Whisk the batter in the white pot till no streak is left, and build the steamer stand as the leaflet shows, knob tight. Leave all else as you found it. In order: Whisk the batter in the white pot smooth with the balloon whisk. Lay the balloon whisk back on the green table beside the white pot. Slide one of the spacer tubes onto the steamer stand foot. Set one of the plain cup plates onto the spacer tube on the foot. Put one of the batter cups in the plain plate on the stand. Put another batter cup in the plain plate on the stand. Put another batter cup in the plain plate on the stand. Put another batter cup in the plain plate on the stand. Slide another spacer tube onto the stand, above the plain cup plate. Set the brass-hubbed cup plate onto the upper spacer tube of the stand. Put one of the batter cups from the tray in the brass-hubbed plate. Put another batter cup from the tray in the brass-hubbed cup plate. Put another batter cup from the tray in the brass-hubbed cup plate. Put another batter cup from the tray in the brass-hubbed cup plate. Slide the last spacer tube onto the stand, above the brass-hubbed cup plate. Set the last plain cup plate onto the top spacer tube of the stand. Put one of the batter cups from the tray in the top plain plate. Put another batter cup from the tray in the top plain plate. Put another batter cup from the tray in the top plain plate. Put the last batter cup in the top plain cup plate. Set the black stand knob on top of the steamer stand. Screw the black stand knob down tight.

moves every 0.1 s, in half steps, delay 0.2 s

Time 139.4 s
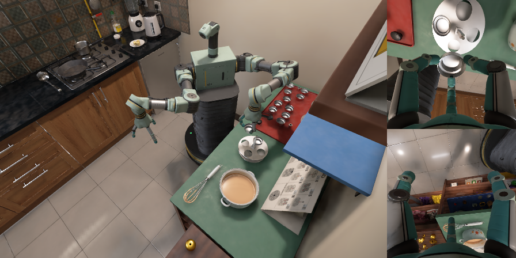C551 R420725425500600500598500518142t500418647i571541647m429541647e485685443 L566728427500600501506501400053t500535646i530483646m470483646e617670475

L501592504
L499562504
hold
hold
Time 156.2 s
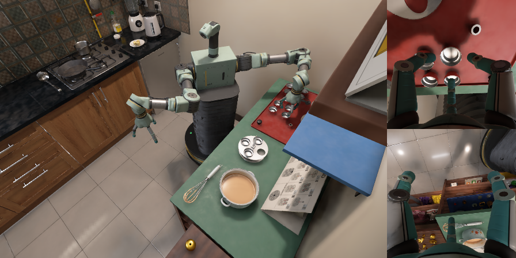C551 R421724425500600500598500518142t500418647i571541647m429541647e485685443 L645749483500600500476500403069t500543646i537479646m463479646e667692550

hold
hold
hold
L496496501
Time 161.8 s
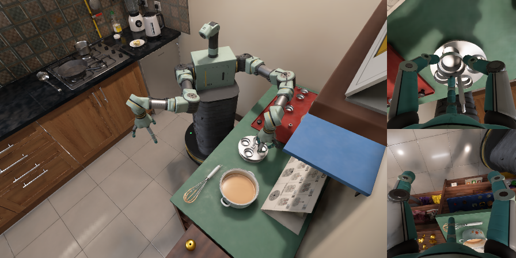C551 R420725425500600500598500518142t500418647i571541647m429541647e485684443 L585746409501600500441500420053t500534646i530483646m470483646e617680472

hold
L501498504
hold
hold
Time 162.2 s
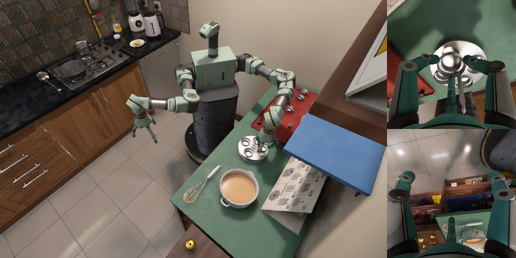C551 R420725425500600500598500518142t500418647i571541647m429541647e485685443 L585746409501600500441500420053t500534646i530483646m470483646e617680472

hold
L503506503
L503514503
L503524503
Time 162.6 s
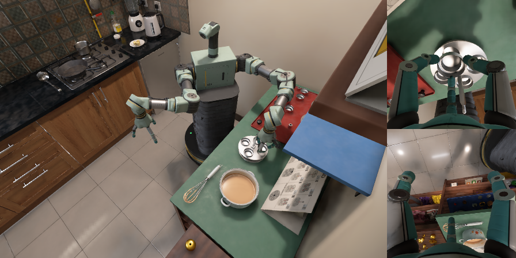C551 R420725425500600500598500518142t500418647i571541647m429541647e485685443 L586746409501600500441500420053t500534646i530483646m470483646e617680472

L501530504
L501534504
L501536504
L501532504
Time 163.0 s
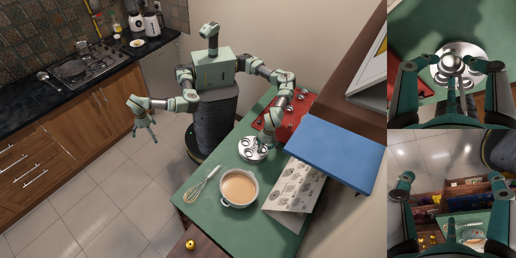C551 R420725425500600500598500518142t500418647i571541647m429541647e485685443 L586750409501600500441500420053t500534646i530483646m470483646e618683472

L501526502
L499518504
hold
L499502503
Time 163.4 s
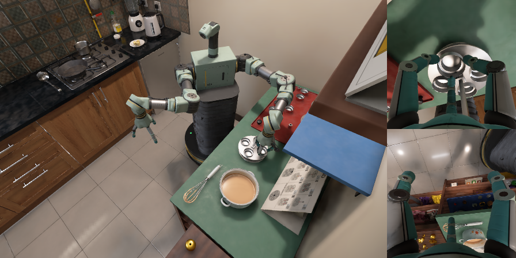C551 R420725425500600500598500518142t500418647i571541647m429541647e485685443 L586755409501600500441500420053t500534646i530483646m470483646e618685471

hold
hold
hold
Lt500496499i495503499m505503499
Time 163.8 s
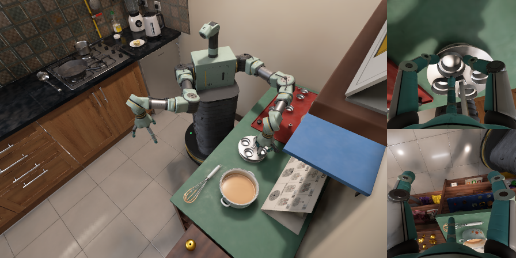C551 R420725425500600500598500518142t500418647i571541647m429541647e485685443 L586756409501600500441500420053t500534646i530483646m470483646e618686471

Lt500499500i499500500m501500500
Lt500501500i501499500m499499500
Lt500503500i502499500m498499500
Lt500503500i503499500m497499500
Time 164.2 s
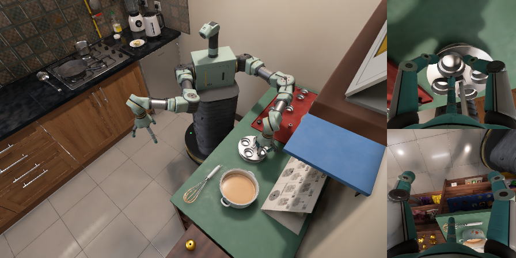C551 R420725425500600500598500518142t500418647i571541647m429541647e485685443 L586756409501600500441500420055t500535646i531482646m469482646e618686471

hold
Lt500502500i501499500m498499500
Lt500502500
L501492504
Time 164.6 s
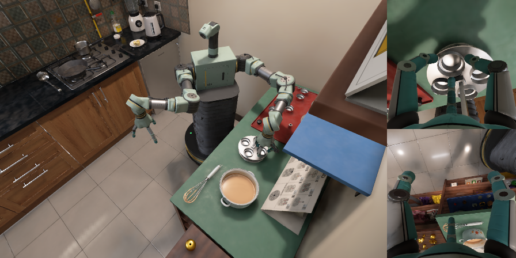C551 R420725425500600500598500518142t500418647i571541647m429541647e485685443 L586756409501600500441500420060t500538646i534481646m467481646e618686471

L501480502i501500500
L501456502
L501426502
L499396503
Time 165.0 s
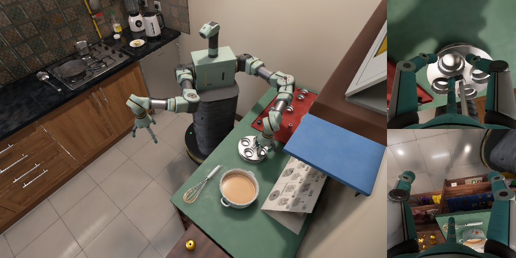C551 R420725425500600500598500518142t500418647i571541647m429541647e485685443 L586755409501600500441500420062t500539646i534481646m466481646e618685471

L499374504
L506364511t500492500i493504500m507504500
L518368521501498502500t500488500i490505500m510506500
L541400543501496502500t500488500i490505500m510506500
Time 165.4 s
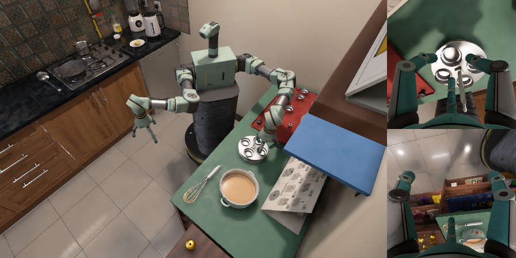C551 R420725425500600500598500518142t500418647i571541647m429541647e485685443 L586740409501600500441500420062t500539646i534481646m466481646e616675473

L568450569501492502500t500497499i496502499m504502499
L589498593500492500500t500490496i487508495m513507495
L603530607500490500500t500499500i499501500m501501500
L607544612500490500500t500492498i492505497m509505497
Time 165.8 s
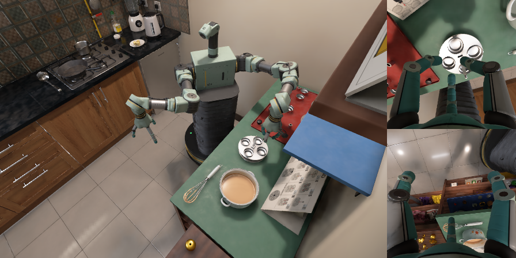C551 R420725425500600500598500518142t500418647i571541647m429541647e485685443 L592726414500600500442500418039t500528646i524486646m476486646e625668481

L608552614500490500500t500503502i503498503m496498503
L607556612500490500500t500498499i496502499m504502499
L608556610503490501500t500504502i504497502m495497502
L610556605503490501500
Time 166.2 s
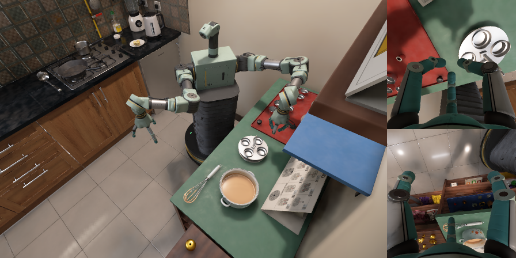C551 R421724425500600500598500518142t500418647i571541647m429541647e485685443 L608733430500600499447499415029t500523645i519489645m481489645e643672495

L613556601503490501500i504498502
L617554600500490500500
L620554597500492500500
L618548589500492500500
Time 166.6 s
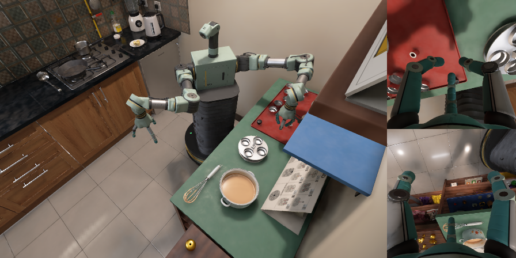C551 R421724425500600500598500518142t500418647i571541647m429541647e485685443 L624742446500600500451500413035t500525647i522487646m478487646e656678512

L605542579500494500500
L581530560500494500500
L550518537
hold
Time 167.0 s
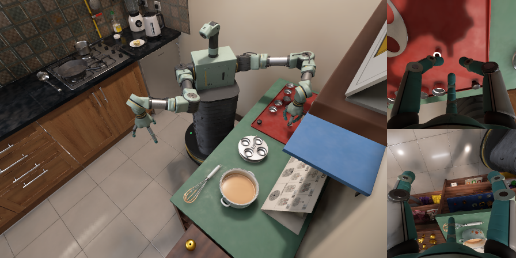C551 R421724425500600500598500518142t500418647i571541647m429541647e485685443 L642749459499600500455499411036t500526647i523487647m478487646e663685528

hold
hold
hold
hold
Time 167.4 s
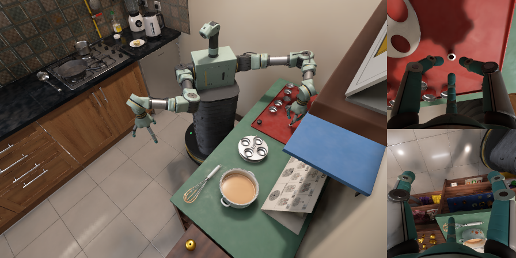C551 R421724425500600500598500518142t500418647i571541647m429541647e485685443 L646751462499600500456499410036t500526647i523487647m478487646e664686530

hold
hold
L496496501
hold
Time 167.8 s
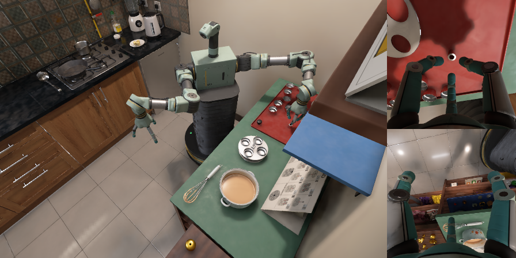C551 R421724425500600500598500518142t500418647i571541647m429541647e485685443 L646751462499600500456499410036t500526647i523487647m478487646e664686530

hold
L496524499501502497500
L496552499501504497500
L496570499
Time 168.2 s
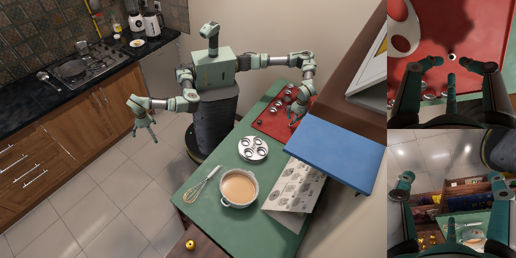C551 R421724425500600500598500518142t500418647i571541647m429541647e485685443 L646751462499600500456499410036t500526647i523487647m478487646e664686530

L498566501
L498546501
hold
hold
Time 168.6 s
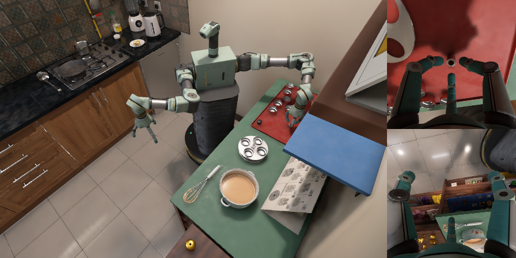C551 R421724425500600500598500518142t500418647i571541647m429541647e485685443 L646761461500600501454501411036t500526647i523487647m478487646e664689528

Lt500496500i496502500m503501500
Lt500489500i490505500m509505500
Lt500494498i492504497m507504498
Lt500498500i498501500m501501500
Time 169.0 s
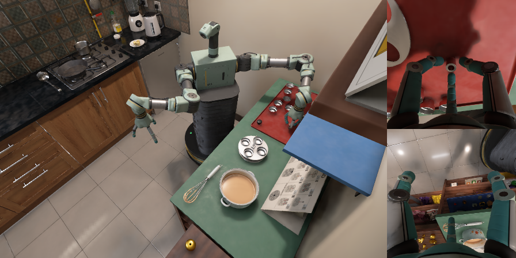C551 R421724425500600500598500518142t500418647i571541647m429541647e485685443 L646763461500600500454500411032t500523647i521488647m479488646e664690528

Lt500497500i497502500m503502500
Lt500493497i491505496m509505496
Lt500484492i480512488m519511489
Lt500480489i475515482m525514483
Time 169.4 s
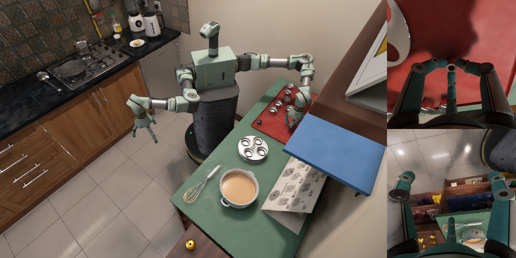C551 R421724425500600500598500518142t500418647i571541647m429541647e485685443 L646763461500600500454500411020t500517646i515491646m484491646e664690528

L499492503t500483491i477513485m523513485
L499474503i478512485m522512486
L496452501i479512486
L489426498t500484492m521511487e494464496
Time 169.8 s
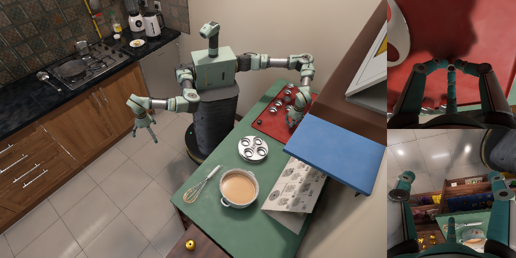C551 R421724425500600500598500518142t500418647i571541647m429541647e485685443 L646763461500600500454500411015t500515645i514492645m485492645e664690528

L476408492500502500500t500485492
L446406475
L417412460500506500500
L393422445500506500500i480511487m520511487
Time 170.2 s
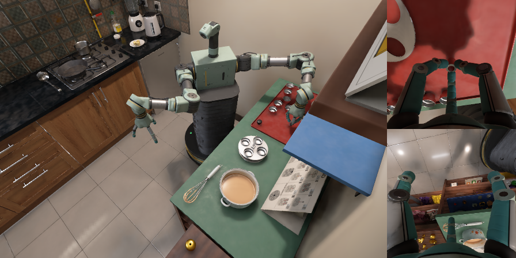C551 R421724425500600500598500518142t500418647i571541647m429541647e485685443 L645753461500600500454500411015t500515645i514492645m485492645e663684528

L382430439500506500500
L378434434500506500500
L377436432500506500500
L377436430500508500500
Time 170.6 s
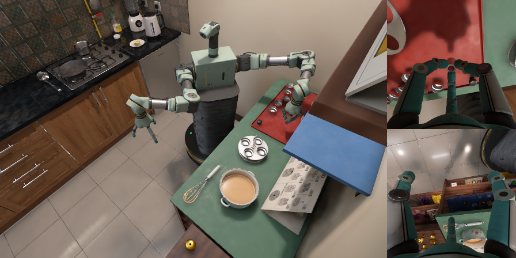C551 R421724425500600500598500518142t500418647i571541647m429541647e485685443 L630742453500600500451500413015t500515645i514492645m485492645e657677516

L378438429500508500500
L378438427500508500500
L379440425500506500500
L379442425500506500500
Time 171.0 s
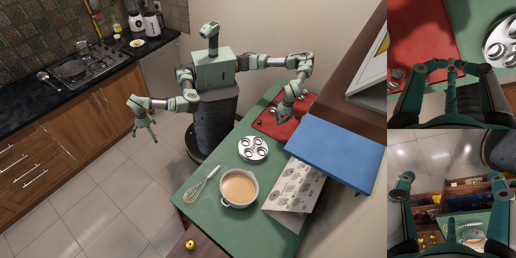C551 R421724425500600500598500518142t500418647i571541647m429541647e485685443 L612733442501600500448501415015t500515645i514492645m485492645e647671501

L378444423498506501500
L378448421498506501500
L378452423498506501500
L389458430500506500500
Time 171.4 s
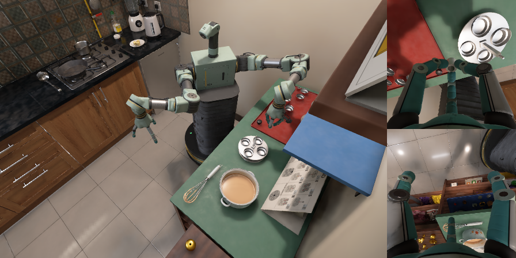C551 R420725425500600500598500518142t500418647i571541647m429541647e485685443 L594724430501600501445501416015t500515645i514492645m485492645e631665487

L406466441500506500500
L434476460
hold
hold
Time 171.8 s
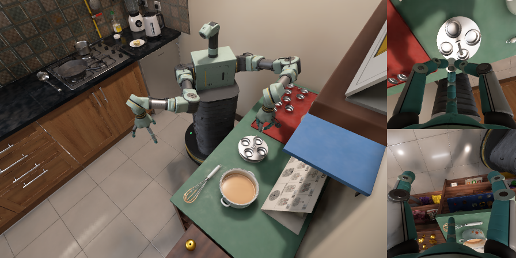C551 R420725425500600500598500518142t500418647i571541647m429541647e485685443 L578718419501600501443501418015t500515645i514492645m485492645e615662478

hold
hold
hold
hold
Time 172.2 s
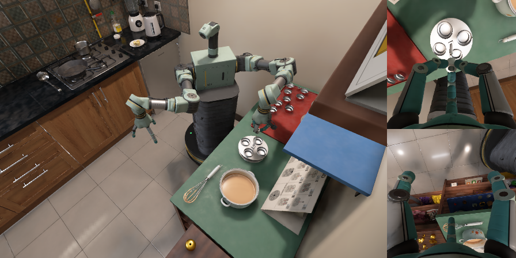C551 R420725425500600500598500518142t500418647i571541647m429541647e485685443 L575717417501600501442501418015t500515645i514492645m485492645e613662477

hold
L503498503
hold
hold
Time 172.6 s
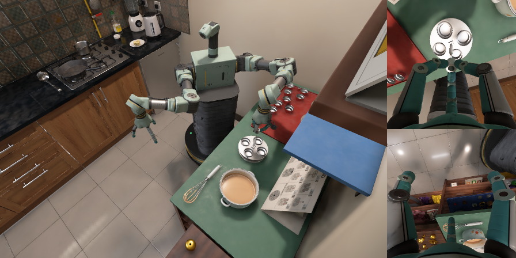C551 R420725425500600500598500518142t500418647i571541647m429541647e485685443 L575717417501600501442501418015t500515645i514492645m485492645e613662477

L506510504498500501500
L508520504
L508530504499500503500
L505534502
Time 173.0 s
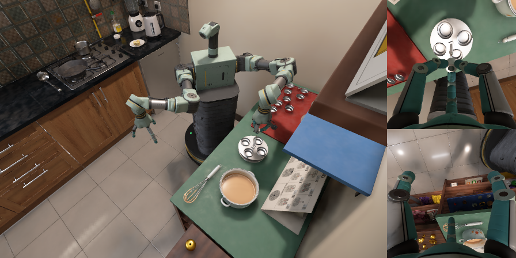C551 R420725425500600500598500518142t500418647i571541647m429541647e485685443 L575718417501600500442501418015t500515645i514492645m485492645e614663477

L503536503
L501536502
L501538502
L499538503
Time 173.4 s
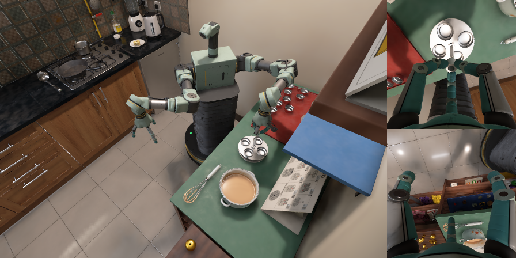C551 R420725425500600500598500518142t500418647i571541647m429541647e485685443 L576723417500600500442500418015t500515645i514492645m485492645e616666476

L499544503
L499552503
L501566504
L503578501
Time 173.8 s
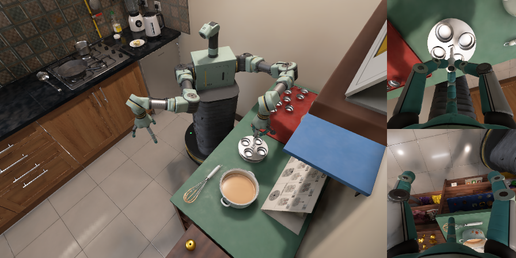C551 R420725425500600500598500518142t500418647i571541647m429541647e485685443 L576730417500600500442500418015t500515645i514492645m485492645e617670475

L503586503
L503586503
L501570504
L501552504
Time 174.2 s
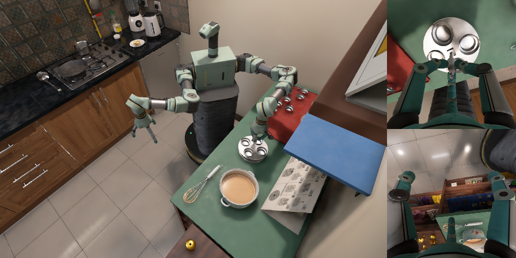C551 R420725425500600500598500518142t500418647i571541647m429541647e485685443 L576741417500600500442500418015t500515645i513492645m485492645e619677474

Li479511487m521510487
hold
hold
hold
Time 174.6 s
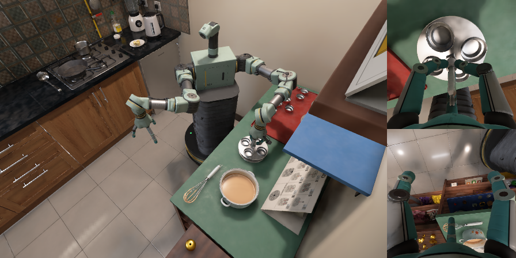C551 R420725425500600500598500518142t500418647i571541647m429541647e485685443 L576749417500600500442500418015t500515645i513492645m485492645e619681473

L503500501
hold
hold
Lt500489494i484508491m517508491
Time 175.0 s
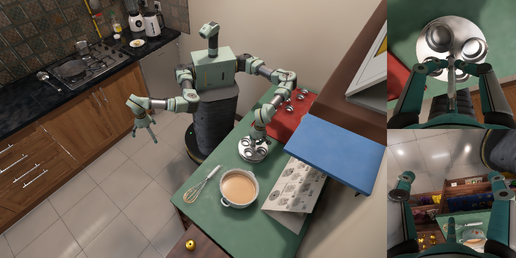C551 R420725425500600500598500518142t500418647i571541647m429541647e485685443 L576750417500600500442500418015t500515645i513492645m485492645e619681473

Lt500496498i495503497m506503497
Lt500501500i501500500m499500500
Lt500502500i502499500m499499500
Lt500503500i503499500m498498500
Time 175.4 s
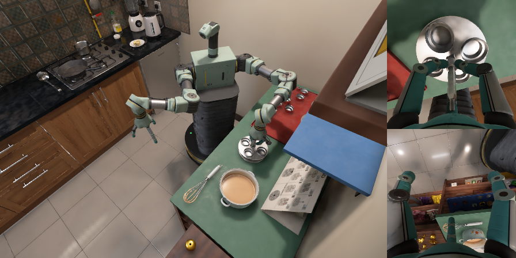C551 R420725425500600500598500518142t500418647i571541647m429541647e485685443 L576750417500600500442500418017t500516645i514492645m484492645e619681473

Lt500504500i503498500m497498500
Lt500506500i506497500m495496500
Lt500506501i505497501m495496501
L499496504i504498501m498498501
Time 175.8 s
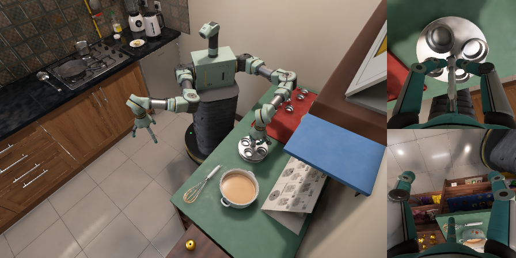C551 R420725425500600500598500518142t500418647i571541647m429541647e485685443 L576750417500600500442500418025t500520646i517490645m481490646e619681473

Li503499501m499499501
Lt500501500
L499486503t500501500
L499472503499500498500
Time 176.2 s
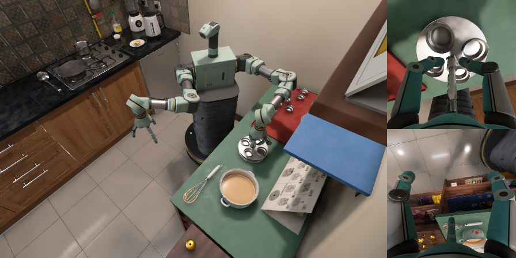C551 R420725425500600500598500518142t500418647i571541647m429541647e485685443 L576750417500600500442500418034t500525646i522488646m477487647e619681473

L499440503
L499410503
L499382503
L505370509t500503500i503498500m498498500
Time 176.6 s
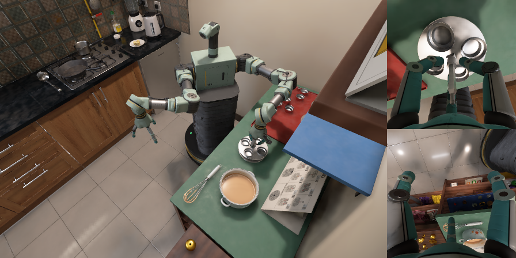C551 R420725425500600500598500518142t500418647i571541647m429541647e485685443 L576745417500600500442500418035t500526646i522488646m477487647e619677474

L530382530500498500500
L560406555500496500500m498499500
L591440580500494500500
L611470596500492500500
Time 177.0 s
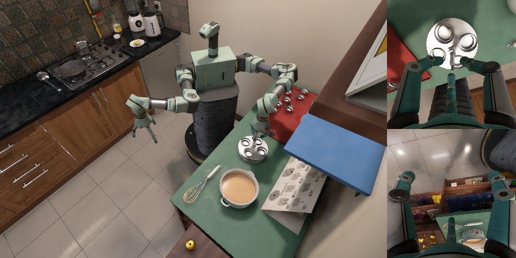C551 R420725425500600500598500518142t500418647i571541647m429541647e485685443 L577728419501600500443500418040t500528646i525486646m476486647e620667478

L621498603500492500500
L623518604500492500500
L621530603502492499500
L620540601502492499500
